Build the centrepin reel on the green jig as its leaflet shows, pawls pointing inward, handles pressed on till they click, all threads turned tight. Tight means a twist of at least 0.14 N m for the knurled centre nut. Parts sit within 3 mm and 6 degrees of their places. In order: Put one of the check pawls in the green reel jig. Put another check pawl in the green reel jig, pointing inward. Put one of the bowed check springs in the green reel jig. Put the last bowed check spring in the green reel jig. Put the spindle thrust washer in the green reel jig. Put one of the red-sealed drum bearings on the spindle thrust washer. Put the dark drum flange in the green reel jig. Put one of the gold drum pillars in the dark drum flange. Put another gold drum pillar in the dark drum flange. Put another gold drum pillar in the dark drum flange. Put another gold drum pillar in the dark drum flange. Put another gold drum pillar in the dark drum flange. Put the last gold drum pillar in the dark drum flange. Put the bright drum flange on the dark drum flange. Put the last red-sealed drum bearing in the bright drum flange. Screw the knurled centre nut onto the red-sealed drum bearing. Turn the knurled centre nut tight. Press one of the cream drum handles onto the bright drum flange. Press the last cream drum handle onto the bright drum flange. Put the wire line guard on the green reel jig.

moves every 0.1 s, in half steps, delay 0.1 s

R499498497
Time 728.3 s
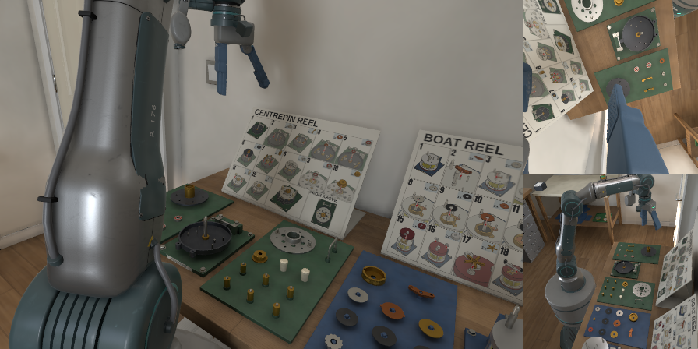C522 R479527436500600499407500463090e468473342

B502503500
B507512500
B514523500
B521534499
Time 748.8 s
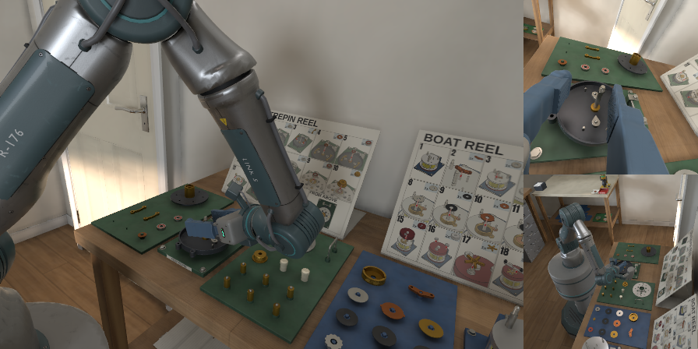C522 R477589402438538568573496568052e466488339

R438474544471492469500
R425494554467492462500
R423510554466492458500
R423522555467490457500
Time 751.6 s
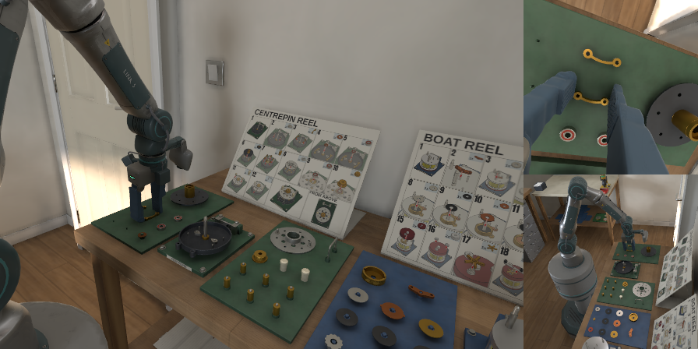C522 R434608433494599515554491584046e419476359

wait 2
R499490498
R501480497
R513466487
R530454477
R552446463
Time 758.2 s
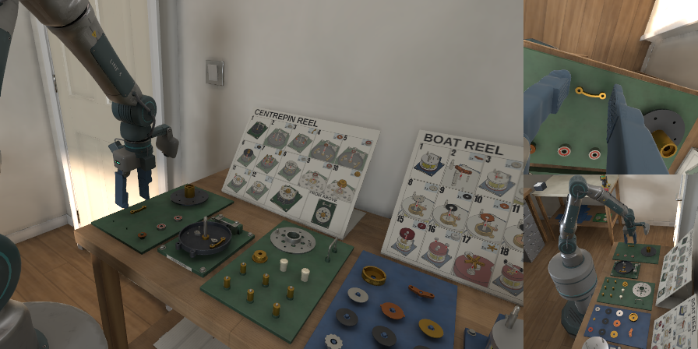C522 R423603441494599514554491583053e415476360

R501506497
R501516497
R499520498
R499516498
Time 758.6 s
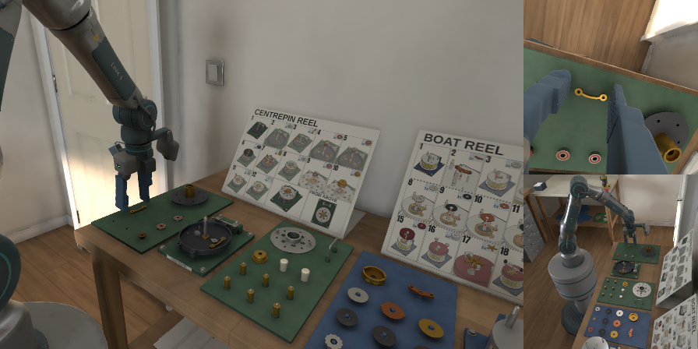C522 R423605440494599514554491584053e415477361

R498510497
R497506495
R497502495
R498500497
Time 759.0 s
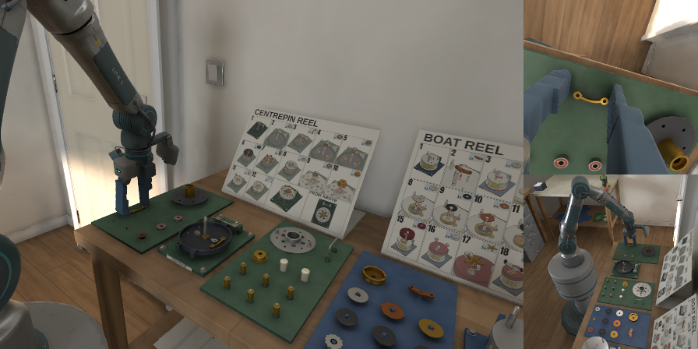C522 R423608440494599515554491584053e415477363

hold
R499498498502500499491
hold
hold
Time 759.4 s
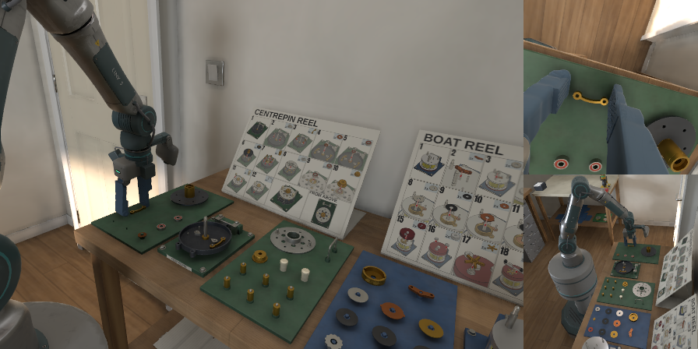C522 R422608440494599515554491583049e415477363

hold
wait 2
R499490498
R501484497501498502500
R506478491501488502500
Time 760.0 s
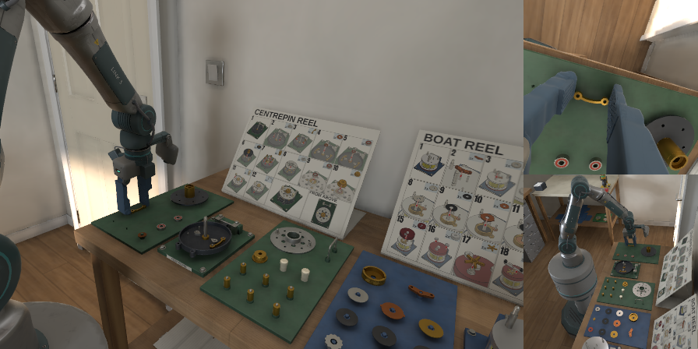C522 R422607440494599515554490584046e415477363

R512478486500474500500
R519480478500456500500
R525484470500444500500
R530486467500438500500
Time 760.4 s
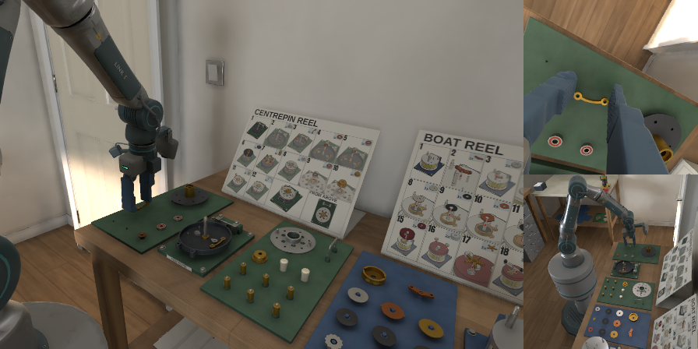C522 R426603437490599513532491594046e416476359

R529488468500436500500
R528490468500436498500
R530490468500434498500
R530490467500434500500
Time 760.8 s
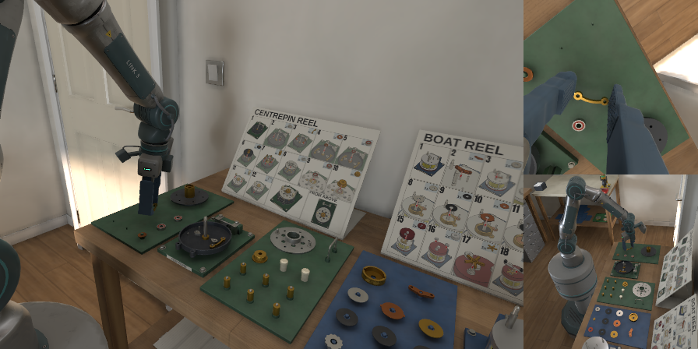C522 R432601430485599507485490598046e419475357

R531492468500436500500
R529492468500436500500
R529492468498434499500
R530494467498434499500
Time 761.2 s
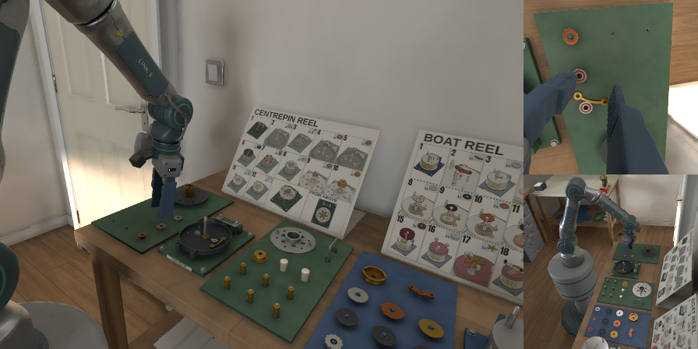C522 R439600424482598500440489579046e422475356

R530494467500434500500
R530494467500436500500
R530494466500436500500
R531494469499436498500
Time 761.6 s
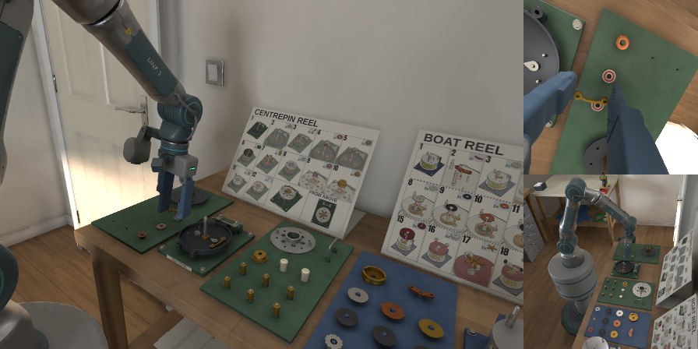C522 R445599418484598492412489547046e424475355

R529494469499434498500
R528496469500434500500
R529496467500436500500
R531496467500436500500
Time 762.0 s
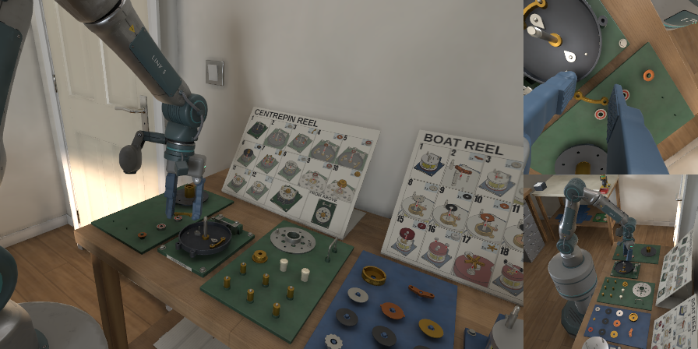C522 R453598411490598486401489493046e425475354

R529496468500436500500
R528498467499436498500
R529500467499436497500
R527500469500438500500
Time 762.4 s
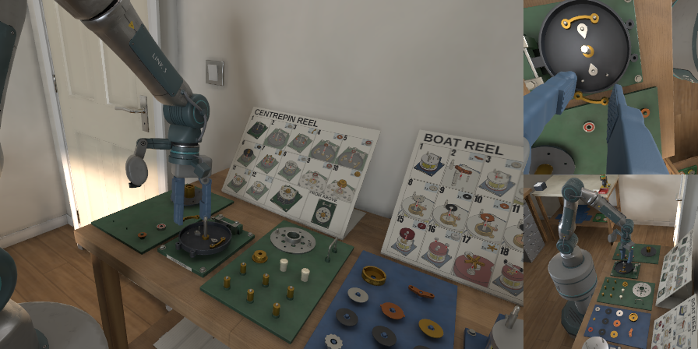C522 R459598404498598483416489447046e425474351

R526500472500442500500
R521502478499454499500
R513506484499470498500
R506504491500484500500
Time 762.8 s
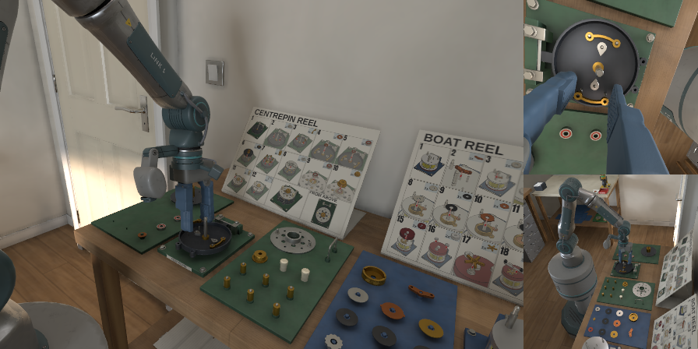C522 R464599399503598483440488421046e425473348

hold
hold
hold
R499500498501502497500
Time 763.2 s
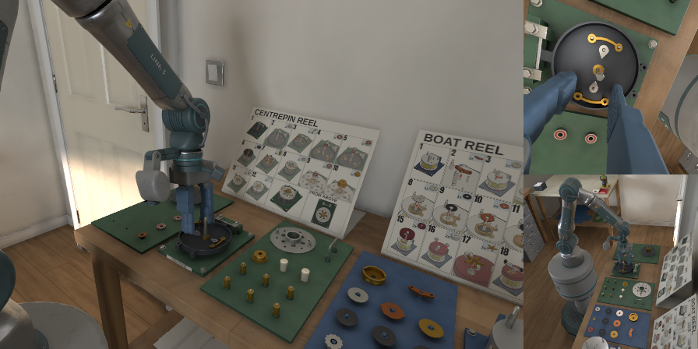C522 R465600398504598483446488417046e425473348

R499504498
R498506497
R500506496
R501504497
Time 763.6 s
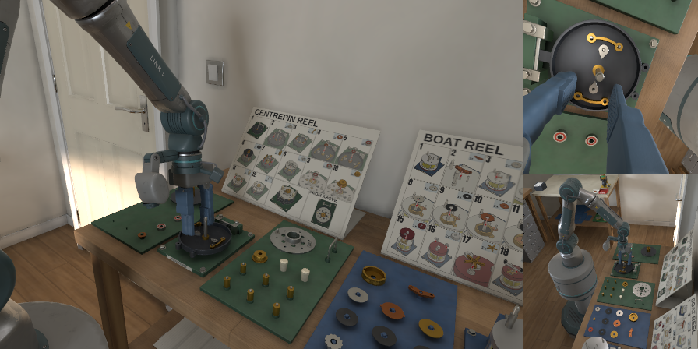C522 R465601398505598483445489417046e425473349

R499502498
R499502498
R498504497
hold
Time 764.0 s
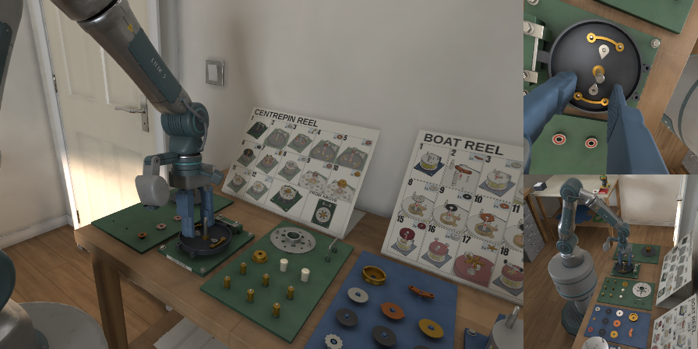C522 R465602398505598483445489417046e425474349

R499500498
R499498498
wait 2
R499498498500500500504
hold
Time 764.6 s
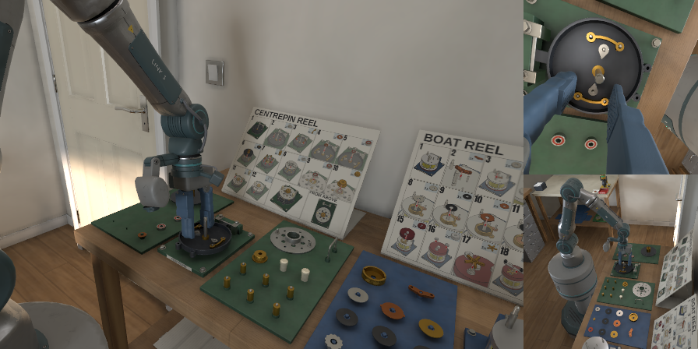C522 R465603398505598483445489417046e426474350

hold
R497498495
hold
hold
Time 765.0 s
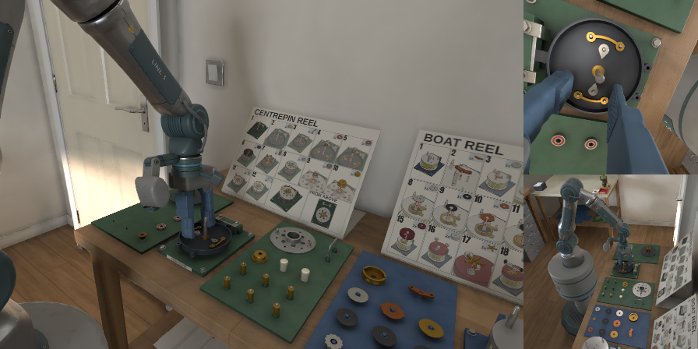C522 R465603398505598483445489417050e426474350

hold
R499494498
R498490497499498498474
R489480497494498490500
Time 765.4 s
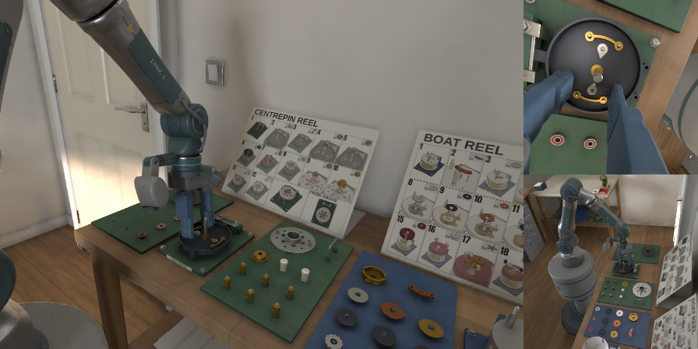C522 R465602398505598483445489417050e425474349

R477472498487498480500
R463474497481496465500
R456482497474494453500
R450488498468494447500
